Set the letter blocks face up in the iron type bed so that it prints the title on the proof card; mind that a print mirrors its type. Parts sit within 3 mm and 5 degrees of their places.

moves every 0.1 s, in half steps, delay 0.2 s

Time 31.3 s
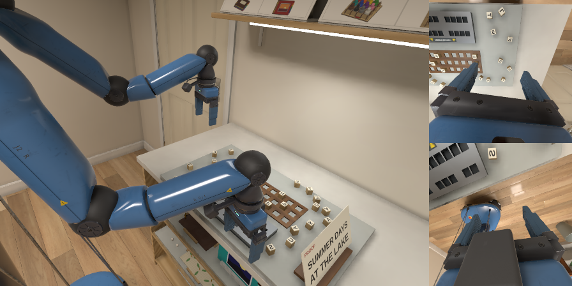C531 R523636352500600500552500414094e447594336 L497604467500600500448500586094e425571443

hold
B501500501
B505499503
B510497505
B514495507
B518494509
B522494512
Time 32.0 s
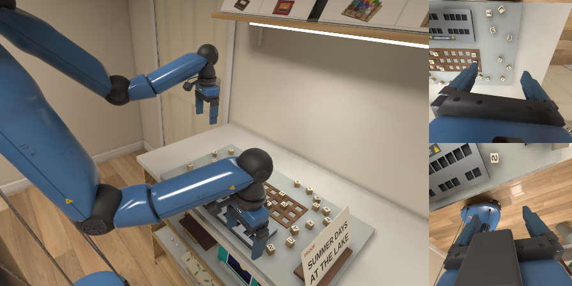C531 R526635354500600500553500415094e449594338 L498603469501600500447500585094e426571444

B526493514
B528492515
B530492516
L500500500 B531491516
B532491517
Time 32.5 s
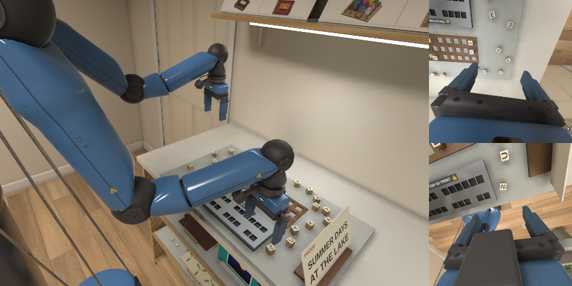C531 R540636366500600500557500418094e463594345 L507604479500600500443500582094e435571450

B531491517
B531491516
B529492515
B527493515
B524493513
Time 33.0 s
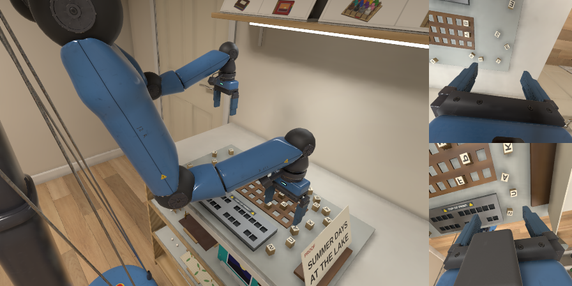C531 R558636382500600500562500422094e482594356 L517604493500600500438500578094e447571459

B521494511
B517495509
B513496507
B508497505
hold
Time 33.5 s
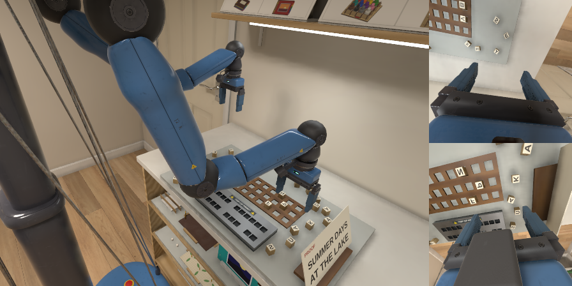C531 R569636394500600500565500424094e495594365 L523604503500600500435500576094e455571466

hold
hold
hold
hold
hold
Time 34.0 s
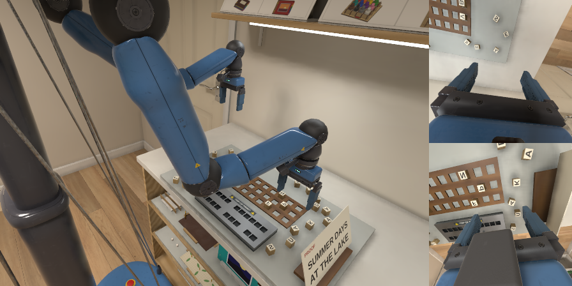C531 R570636395500600500566500425094e497594366 L523604503500600500434500575094e457571467

R510502503500512500460 L503508501500492500460
R520500507500530500460 L502518499500484500460
R537500511500554500460 L502532495500470500460
R552502516500576500460 L506544493500456500460
R560504519500586500460 L509554494500450500460
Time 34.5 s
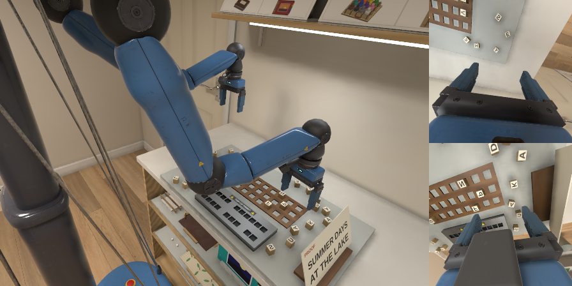C531 R573636396500600500553500415084e499593367 L524607503500600500428500569084e456571467

R565504521500590500472 L509558496500448500472
R565504521500592500500 L509558496500446500500
R564502519501594497500 L509558494500446500500
R561502518501594497500 L509556494500448500500
R561502518500592500500 L509554494499448498500
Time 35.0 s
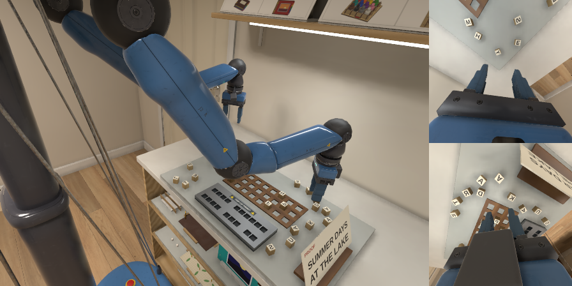C531 R590637401499600500471499404035e515585372 L526622502499600500403500526054e456572466

R559502517500586500500 L509552494501450497500
R552500516501574497500 L507546495502458499500
R535500512501552497500 L504532498500470500500
R520500507500530500500 L502516499500482500500
R508498503500514500500 L499506498
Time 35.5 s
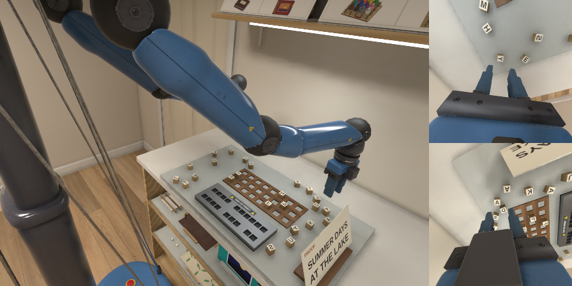C531 R606638406500600500411500454035e531571378 L529637501500600500402500481034e457571465

hold
hold
R499500498
hold
hold
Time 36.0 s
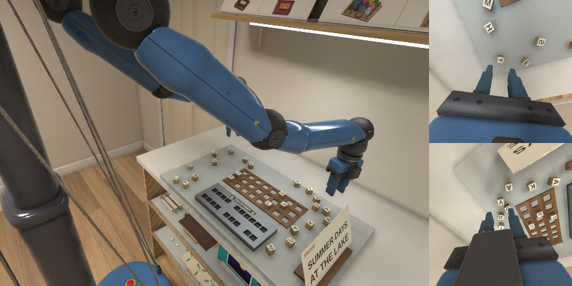C531 R608638406500600500407500462035e534568379 L529638500500600500403500476034e458571465

R500504500 L500504500
R500516500e500518500 L500516500e500518500
R500532500e498538501 L500532500e498538501
R498544501e498546501 L500544500e498546501
R501548502e500542500 L501550502e500542500
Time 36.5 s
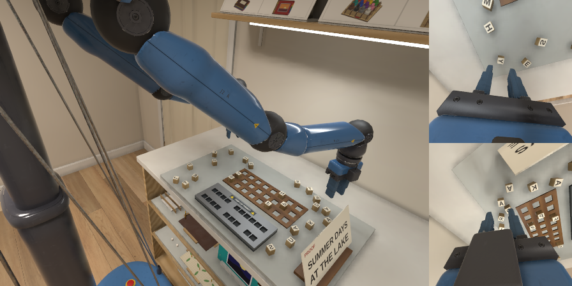C531 R608641406500600500407500462035e534569379 L529641500500600500403500476034e458572465

R500550500e500540500 L500550500e500540500
R499544498e500540500 L500542500e500540500
R499530498e497542499 L500528500e497542499
Re497528499 L497512499e497528499
hold
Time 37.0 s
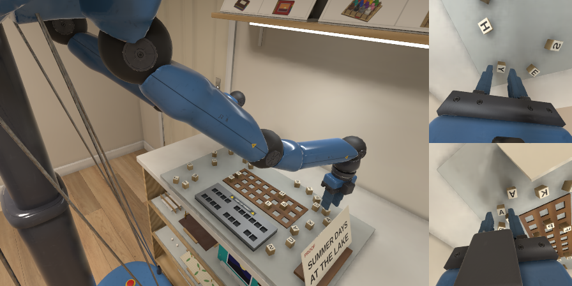C531 R608654406500600500407500462035e534581379 L529654501500600500403500476034e458584465

R500498500 L500498500
hold
hold
L496512502500498500500
L495524504
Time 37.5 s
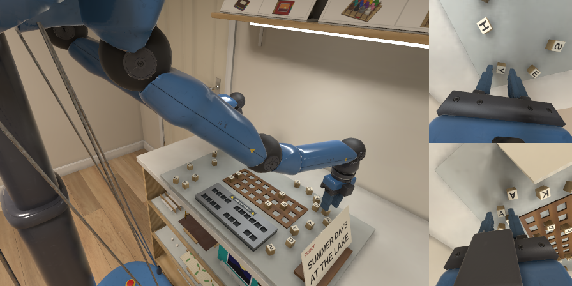C531 R608655406500600500407500462035e534584379 L529655500500600500403500476034e458587465

L497530503
L499526503499500498500
L500514500
hold
hold
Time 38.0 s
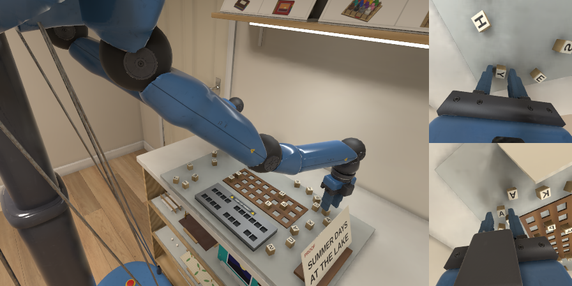C531 R608655406500600500407500462035e534584379 L528661501500600500403500475034e458587466

L499500498500500500465
hold
hold
hold
hold
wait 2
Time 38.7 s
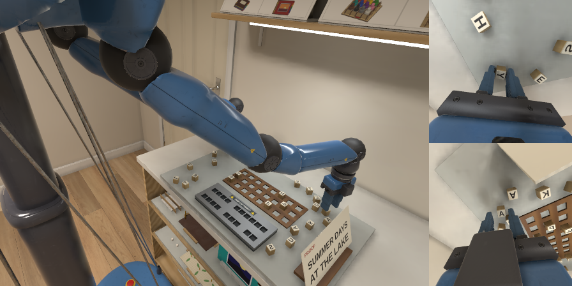C531 R608655406500600500407500462035e534584379 L528661501500600500403500475020e458587466

hold
L498470501
L499446498500502500500
L497452486500512500500
L492470471501528502500
L488484444501556502500
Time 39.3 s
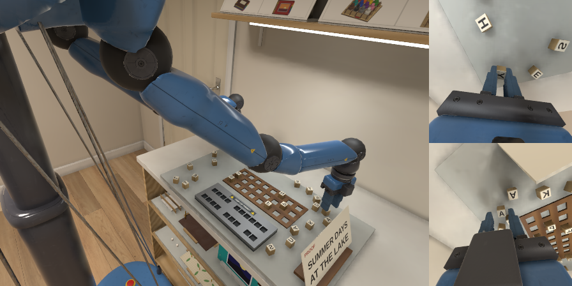C531 R608655406500600500407500462035e534584379 L528655501501600500403501476019e457588465

L484494418500580500500
L479500407500592500500
L480500402498596501500
L480500402498596501500
L480502404500596500500
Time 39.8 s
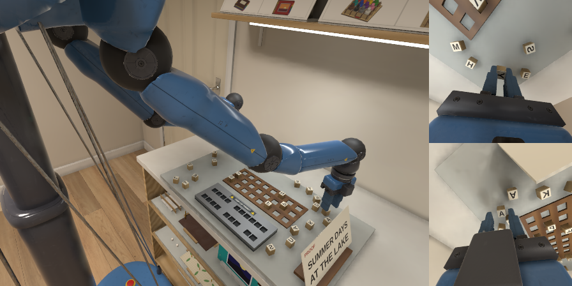C531 R608655406500600500407500462035e534584379 L525651484501600500406500534019e450597455

L480502404500596500500
L480500404500596500500
L480500402500596500500
L480500404499596503500
L481500406499594503500
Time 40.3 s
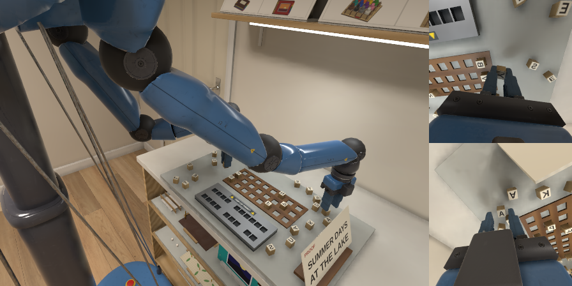C531 R608655406500600500407500462035e534584379 L519651457501600500471500596019e441605443

L482500412500588500500
L484500424500576500500
L487502436498564501500
L489506453498548501500
L493506468500534500500
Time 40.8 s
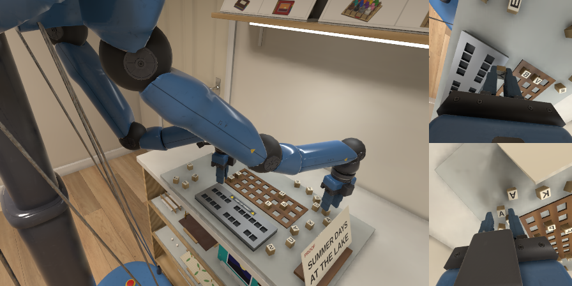C531 R608655406500600500407500462035e534584379 L514651432500600501554499584019e436607435

L497504482500518500500
L497504493500508500500
hold
L500500500
hold
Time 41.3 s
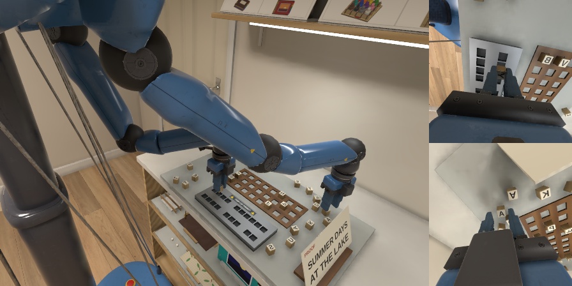C531 R608655406500600500407500462035e534584379 L512653424500600500575500566019e434608432

L500500500
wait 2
L500510500
L501520502497500499500
L501522502
L498518501
L498516501
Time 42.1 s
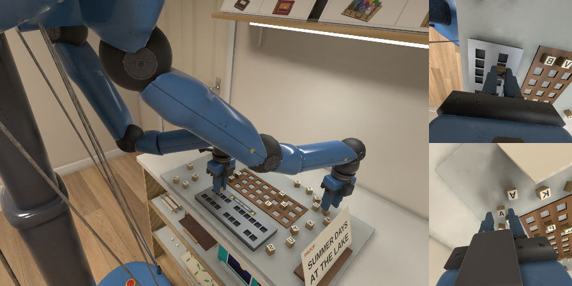C531 R608655406500600500407500462035e534584379 L513655424500600500576500566019e434608433

L500516500
hold
hold
hold
L500500500500500500515
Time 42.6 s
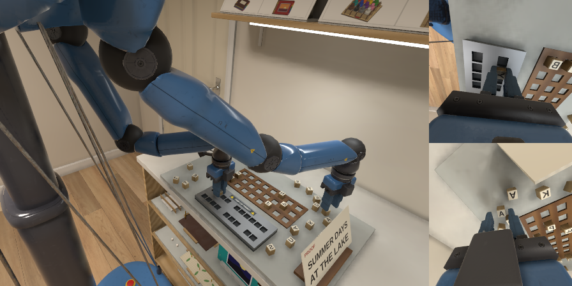C531 R608655406500600500407500462035e534584379 L513659424500600499575500566019e433608433

hold
hold
hold
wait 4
R498510501 L498480501
R496522502500502500500 L496462502
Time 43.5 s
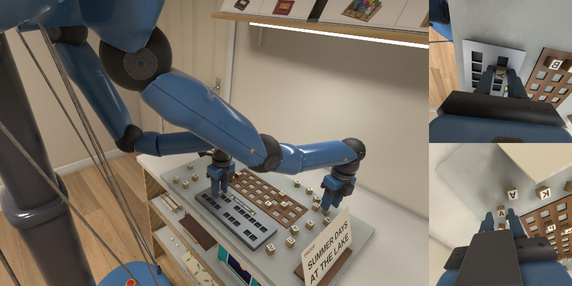C531 R608655406500600500407500462035e534584379 L513659424500600499575500566034e433608433

R496524502 L492458512
R498522501501500497465 L483464528
R500514500 L464480556
R500504500500500500500 L447492578502500499500
L439496588501500497500
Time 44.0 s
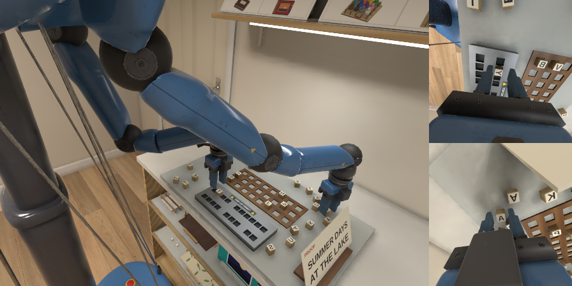C531 R607661406500600500407500463035e534584379 L510650429501600499576500566034e432609434

R498498501 L435494589501500497500
L430492589501500497500
L427492586503500497500
L425492582505500496500
L423490581505500496500
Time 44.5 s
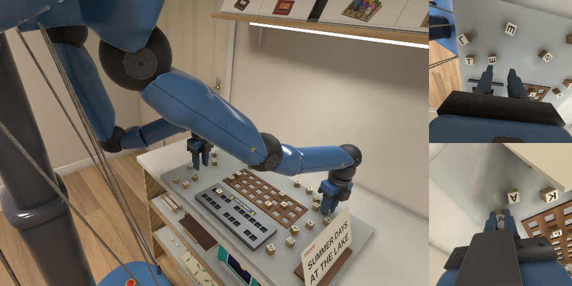C531 R607661407500600500407500463019e534584379 L492649453504600499575498566034e417613439

L420490578503498497500
L416490575506498498500
L413490572506500500500
L411492569506500500500
L408494566506500500500
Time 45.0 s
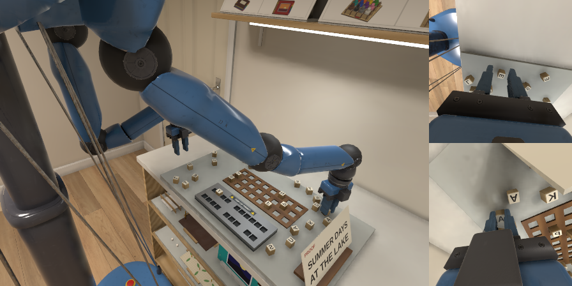C531 R607661407500600500407500463019e534584379 L470646475508600503575492566034e401615437

L405494563507500501500
L401496560508500503500
L400498556506500504500
L398502552504500505500
L397504549502500506500
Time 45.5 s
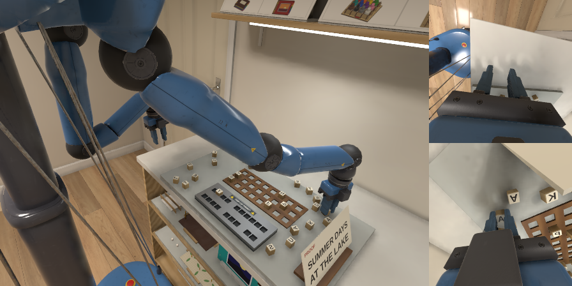C531 R607661407500600500407500463019e534584379 L443644492508599508575489565034e393615430

L394508543501500508500
L393510539499498509500
L391514536495498509500
L392518531492500507500
L400520526493500503500
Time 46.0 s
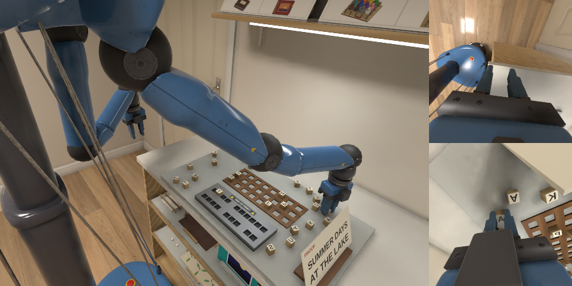C531 R607661407500600500407500463019e534584379 L414646504503600507575493566034e396615426

L411520519493500503500
L436514513493500503500
L464510508
L484504504
L494500500
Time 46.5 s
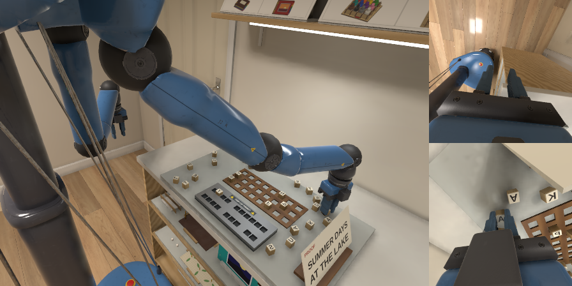C531 R607661407500600500407500463019e534584379 L392651510501600500575499566034e399615433

hold
hold
R500470500
R497446499500498500500
R482452492500488500500 L500500500
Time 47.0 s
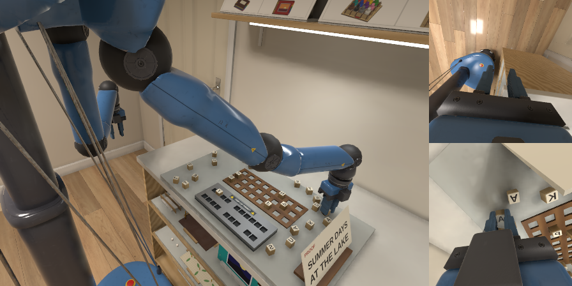C531 R607660406500600500407500463019e534584379 L390651510500600500575500566034e399615434

R464468485500472500500
R437486472498450501500
R412496460498432501500
R395502454499418503500
R383502451499408503500
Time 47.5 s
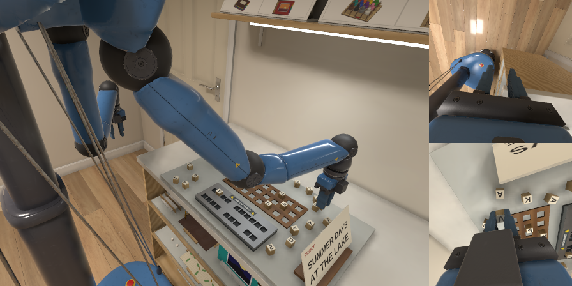C531 R597650402501600500422501438019e524594375 L391651510500600500575500566034e399615434

R379502446498404501500
R379502446498404501500
R379502448499406503500
R385502450499408503500
R398502455498418501500
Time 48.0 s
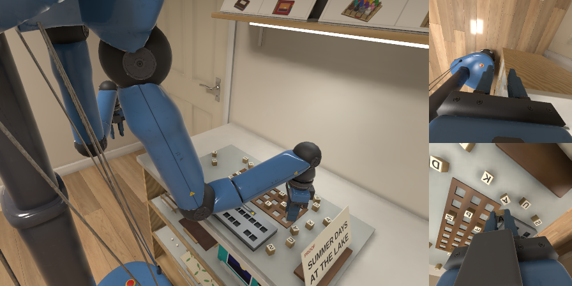C531 R565650388501600500498500400019e494611364 L390651510500600500575500566034e399615434

R413502462498430501500
R432506471499446503500
R453508480499462503500
R473508487500478500500
R487506495500490500500
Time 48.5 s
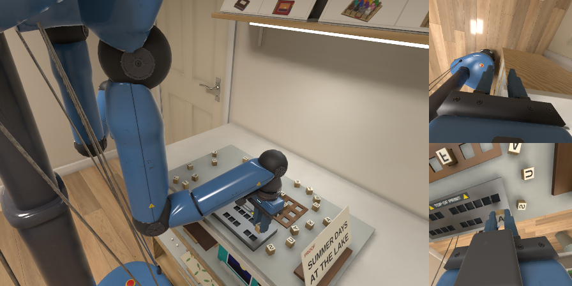C531 R541651378500600500559500420019e469615355 L390651510500600500575500566034e399615434

R495504498
hold
hold
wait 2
R499500498500498500500
R498502496
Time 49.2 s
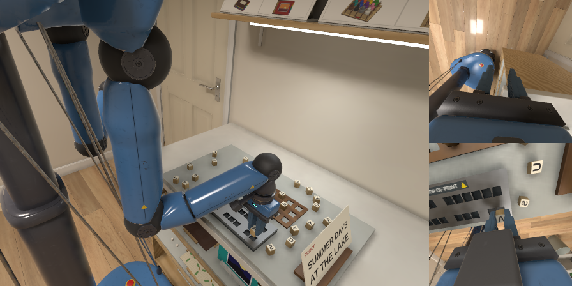C531 R538652377500600500565500424019e465615353 L390651510500600500575500566034e399615434

R499510498
R497518499
R498520501
R500518500
R502516499
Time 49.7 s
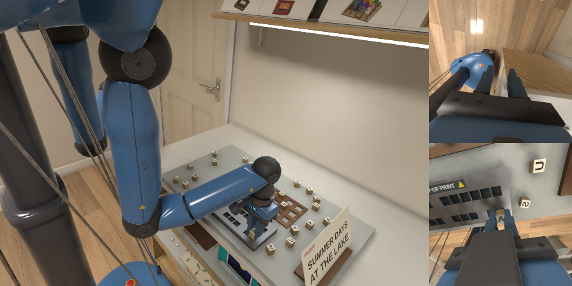C531 R538655376500600500566500425019e464615353 L391651510500600500575500566034e399615434

R500516500
hold
hold
hold
R500500500500500500510
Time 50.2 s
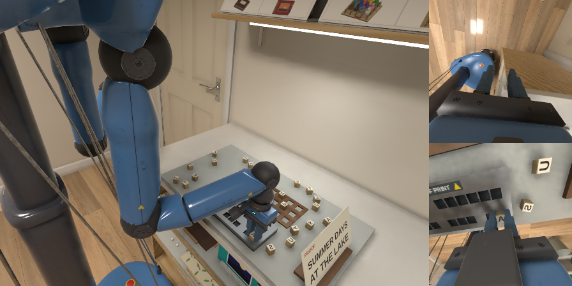C531 R538659376500600500566500425019e463615353 L390651510500600500575500566034e399615434

R500500500500500500509
hold
hold
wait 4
R500480500
R501462497500502500500
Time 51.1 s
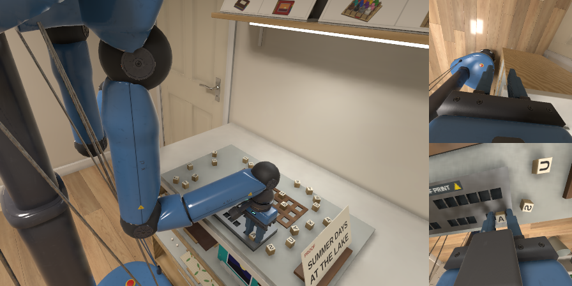C531 R538659376500600500566500425028e463615353 L390651510500600500575500566034e399615434

R511462491500508500500
R526472483500518500500
R545488469500532500500
R558504461500540500500
R545514469500532500500
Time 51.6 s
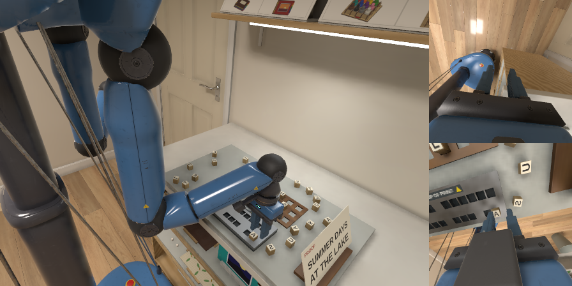C531 R542651373500600500558500418028e467615354 L390651510500600500575500566034e399615434

R527520481500520500500
R511514491
hold
hold
hold
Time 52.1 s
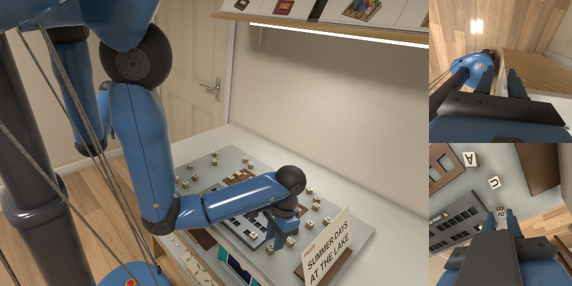C531 R551655367500600500539500408028e474615356 L391651510500600500575500566034e399615434

R503512501
R503524501
R501528502
R498526501
R500514500
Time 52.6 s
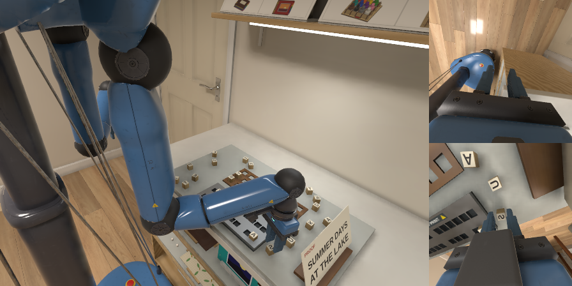C531 R551658368500600500539500408028e474615356 L391651510500600500575500566034e399615434

R500504500
hold
R500500500498500501472
hold
hold
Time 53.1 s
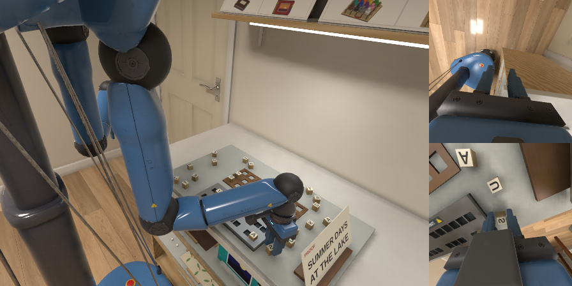C531 R551661368500600500539500408028e473615356 L390651510500600500575500566034e399615434

hold
hold
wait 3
R500472500
R498446501500502500500
R498450505501514502500
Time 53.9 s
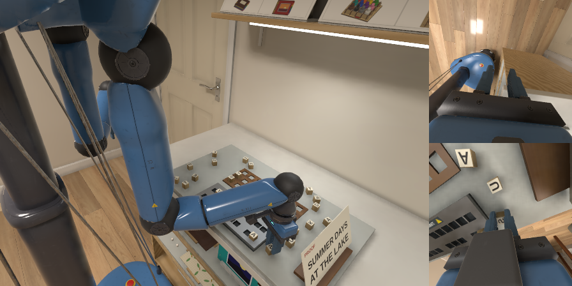C531 R551661368500600499539499408019e473615356 L391651510500600500575500566034e399615434

R498468512501532502500
R497484525500560500500
R493496535500584500500
R492500538500592500500
R492502538502594499500
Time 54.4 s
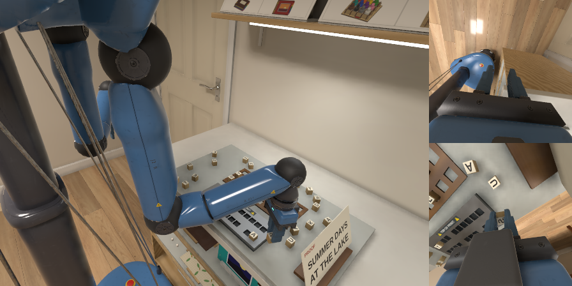C531 R551650371500600500514500401019e476615356 L390651510500600500575500566034e399615434

R495502535502584499500
R494504528500570500500
R496504521500552500500
R497504514502534499500
R499504507503520501500
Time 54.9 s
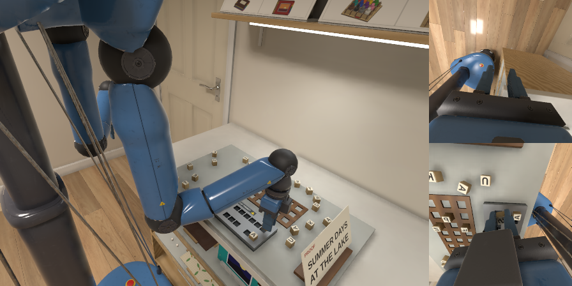C531 R549651380500600499438499422019e476615357 L390651510500600500575500566034e399615434

hold
R500502500500502500500
R500500500
hold
hold
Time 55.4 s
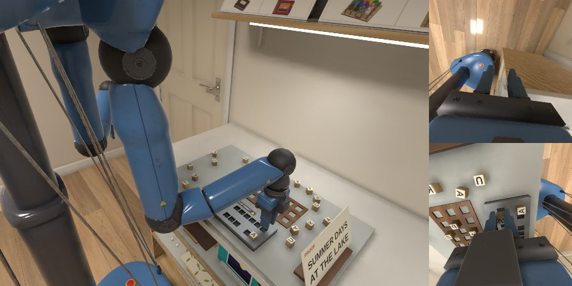C531 R548652382500600500425500434019e476615357 L390651510500600500575500566034e399615434

hold
R500512500
R500522500
R500522500
R500518500
R500516500
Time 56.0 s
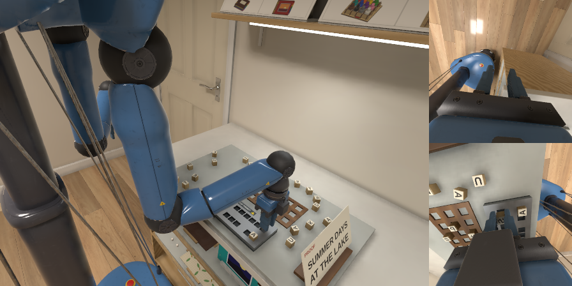C531 R548655383500600500425500434019e475615357 L390651510500600500575500566034e399615434

R500516500
R500510500
hold
hold
R500500500500498500515
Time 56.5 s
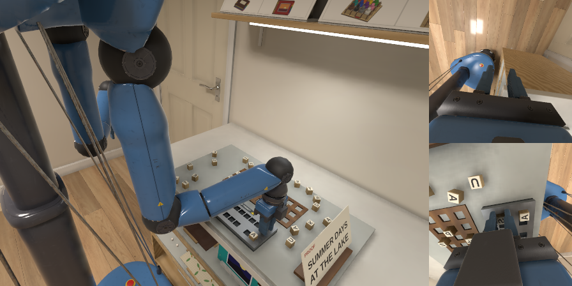C531 R548659382500600500425500434019e474615357 L390651510500600500575500566034e399615434

hold
hold
hold
hold
hold
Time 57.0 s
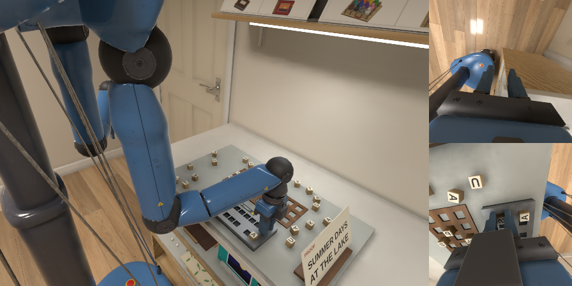C531 R548659382500600500425500434023e474615357 L390651510500600500575500566034e399615434

hold
hold
R500480500
R503462501
R514460503500502500500
R533470506
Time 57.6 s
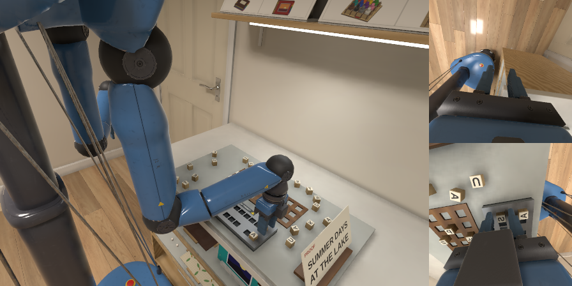C531 R548656383500600500425500434034e475615357 L390651510500600500575500566034e399615434

R562484514500502500500
R588496520500504500500
R602500521500506500500
R604500522
R595502522499504498500
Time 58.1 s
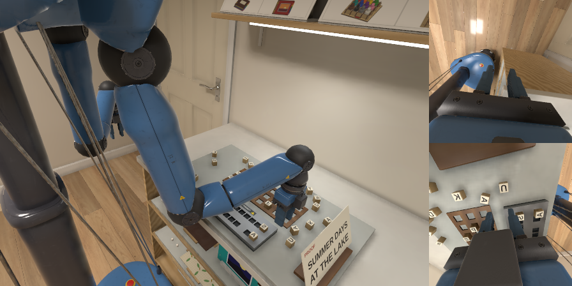C531 R564651386500600500423500436034e488613361 L390651510500600500575500566034e399615434

R586506519499504498500
R559514513
R533518508
R514514503
hold
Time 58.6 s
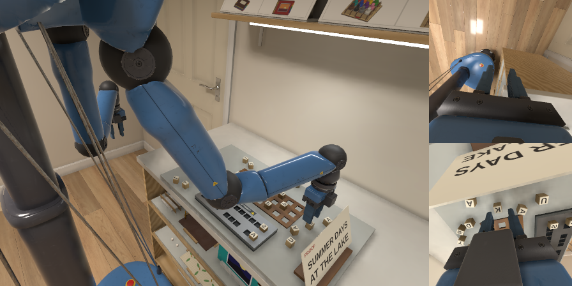C531 R586653391499600499421499438034e510605368 L391651510500600500575500566034e399615434

hold
R498500501500502500500
hold
hold
R500510500
